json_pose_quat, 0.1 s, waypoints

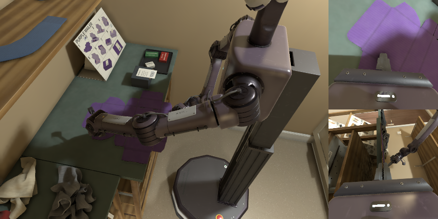R 354 -44 803, 55 83 0, 0 0 100, 3. L 656 109 818, 22 -55 -81, -82 -55 15, 0. Base. Camera 185 756 1823, 15 -64 -75, -96 -27 4
{"right": {"position": [0.354, -0.044, 0.803], "rotation": [0.204, 0.206, 0.677, 0.677], "gripper": 0.003}, "left": {"position": [0.656, 0.109, 0.818], "rotation": [0.207, 0.848, -0.429, 0.232], "gripper": 0.000}, "base": [0.000, 0.000, 0.000]}

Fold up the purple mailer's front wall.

{"right": {"position": [0.354, -0.044, 0.823], "rotation": [0.155, 0.251, 0.694, 0.657], "gripper": 0.000}, "left": {"position": [0.656, 0.109, 0.814], "rotation": [0.202, 0.849, -0.430, 0.230]}}
